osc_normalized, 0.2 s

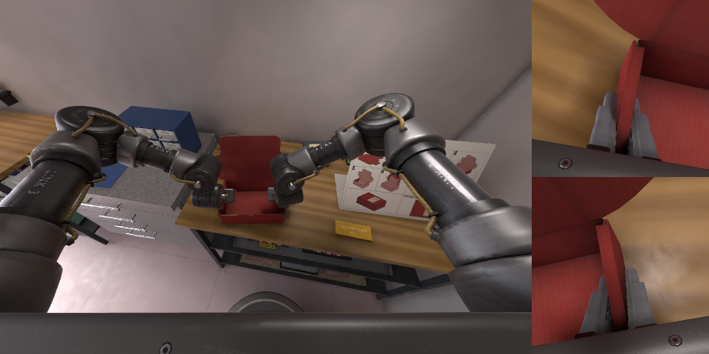R 529 -61 34, 53 1 -85, 1 -100 -1, 12. L 523 163 36, 55 1 -84, 1 -100 0, 9. Base. Head 0 50. Camera 125 0 628, 64 0 -76, 0 -100 0

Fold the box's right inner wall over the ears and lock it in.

[0.000, 0.000, 0.000, 0.000, 0.000, 0.000, 0.77, 0.000, 0.000, 0.000, 0.000, 0.000, 0.000, 0.89, 0.000, 0.000, 0.000, 0.000, 0.000]
